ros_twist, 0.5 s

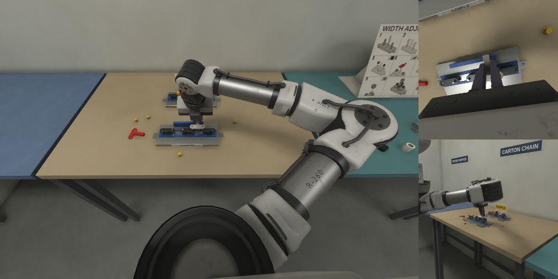R 692 13 66, 30 -2 -95, -6 -100 0, 11. Camera 245 -5 505, 62 -4 -78, -6 -100 0

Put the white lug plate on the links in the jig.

twist: {linear: {x: 0.000, y: 0.000, z: -0.021}, angular: {x: 0.00, y: 0.00, z: 0.00}}
gripper: {position: 0.000}
